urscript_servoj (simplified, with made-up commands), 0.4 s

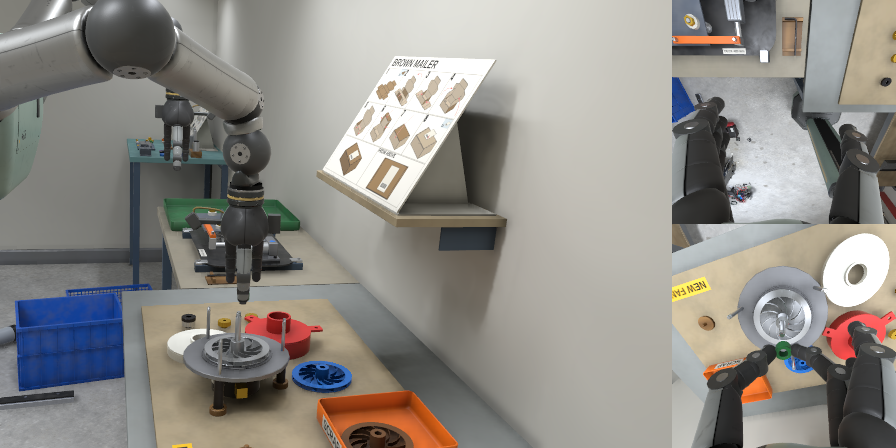R joints 114 42 -120 111 -71 10 73, 501 -235 194, 2 -1 -100, 11 99 0, 14, tips 0 -17 145, 23 78 145, 0 14 146, -23 82 143. L joints -8 132 7 126 -60 30 -130, 398 391 313, 0 0 -100, 0 -100 0, 126, tips 0 76 145, 23 -74 147, 0 -74 147, -23 -74 147. Torso joints 825. Base. Camera 372 -1280 572, 25 94 -23, 97 -24 8
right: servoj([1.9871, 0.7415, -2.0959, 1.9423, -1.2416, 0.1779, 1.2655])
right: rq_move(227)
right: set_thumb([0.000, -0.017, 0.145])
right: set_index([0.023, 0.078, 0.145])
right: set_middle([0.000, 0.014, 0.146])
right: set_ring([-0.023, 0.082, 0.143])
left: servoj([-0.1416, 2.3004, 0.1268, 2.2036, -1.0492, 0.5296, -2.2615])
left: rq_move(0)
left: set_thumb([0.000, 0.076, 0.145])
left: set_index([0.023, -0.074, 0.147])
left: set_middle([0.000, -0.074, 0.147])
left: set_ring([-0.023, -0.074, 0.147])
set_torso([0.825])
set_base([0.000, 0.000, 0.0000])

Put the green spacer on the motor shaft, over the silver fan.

right: servoj([1.9656, 0.7520, -2.1028, 1.9598, -1.2310, 0.1572, 1.2594])
right: rq_move(255)
right: set_thumb([0.000, -0.007, 0.141])
right: set_middle([0.000, -0.002, 0.139])
right: set_ring([-0.023, 0.081, 0.144])
left: servoj([-0.1399, 2.3000, 0.1263, 2.2054, -1.0496, 0.5285, -2.2607])
set_base([0.000, 0.000, 0.0001])
